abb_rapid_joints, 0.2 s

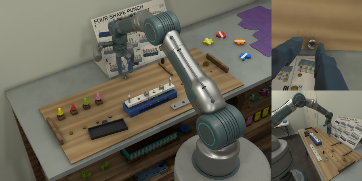R joints 9 54 68 0 58 16, 718 -106 51, 1 0 -100, 41 91 0, 33. Torso joints 191. Base. Camera -482 761 1174, 60 -47 -65, -64 -77 -4
MoveAbsJ [8.7,53.6,68.1,-0.1,57.7,15.7], vmax, fine, tool0;
g_MoveTo 32.6;
Set_torso [190.8];
Set_base [0.0,0.0,0.0];

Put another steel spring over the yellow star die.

MoveAbsJ [8.8,55.0,68.2,-0.1,56.2,15.7], vmax, fine, tool0;
Set_base [0.1,0.0,0.0];
